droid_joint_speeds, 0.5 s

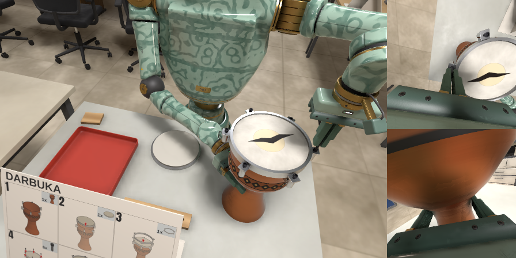R joints 32 -6 -63 75 -37 -15 -117, 482 224 129, 63 77 -11, 77 -64 -1, 82. L joints 117 60 -96 103 142 -120 84, 477 328 339, -1 0 -100, 0 -100 0, 4. Torso joints 296. Base. Camera 894 113 732, -68 -13 -72, -24 97 5

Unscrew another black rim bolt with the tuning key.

[0.00, 0.00, 0.00, 0.00, 0.00, 0.00, 0.00, 0.35, -0.01, 0.00, -0.01, 0.00, -0.02, 0.02, 0.02, 1.00, 0.000, 0.000, 0.000, 0.000]
